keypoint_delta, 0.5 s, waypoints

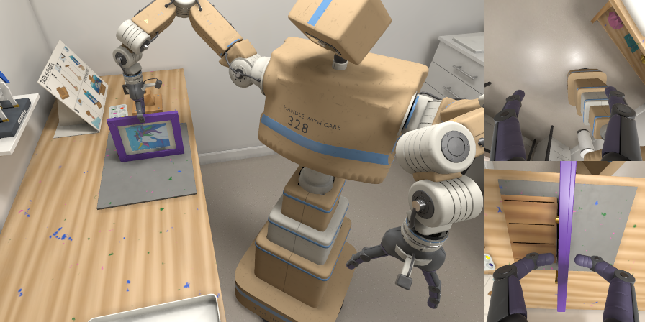R -355 659 954, 0 100 -1, 21 -1 -98, 28, tips 0 -23 130, 0 22 130. L 280 574 291, 0 100 0, -86 0 51, 126, tips 0 75 146, 0 -74 147. Base. Camera 857, 0 67 74, 100 0 0

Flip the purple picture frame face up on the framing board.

R501518500502499490497500514t500506500i500493500 L500500500 B500500500
